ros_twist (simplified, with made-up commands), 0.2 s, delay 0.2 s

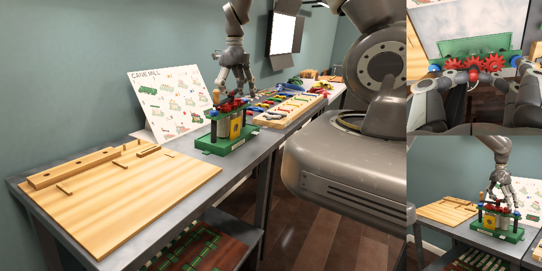R 544 -260 187, 0 2 -100, -10 -99 -2, 15, tips 0 -22 156, 30 96 175, 0 17 158, -30 96 175. Base. Camera 25 496 384, 61 -70 -37, -75 -66 0

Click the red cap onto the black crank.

twist: {linear: {x: 0.003, y: 0.003, z: -0.024}, angular: {x: 0.00, y: 0.00, z: 0.00}}
gripper: {position: 0.000}
thumb: {thumb_x: 0.000, thumb_y: 0.000, thumb_z: 0.000}
index: {index_x: 0.000, index_y: -0.009, index_z: 0.004}
middle: {middle_x: 0.000, middle_y: -0.004, middle_z: -0.009}
ring: {ring_x: 0.000, ring_y: -0.008, ring_z: 0.002}
cmd_vel: {linear: {x: 0.000, y: 0.000}, angular: {z: 0.00}}
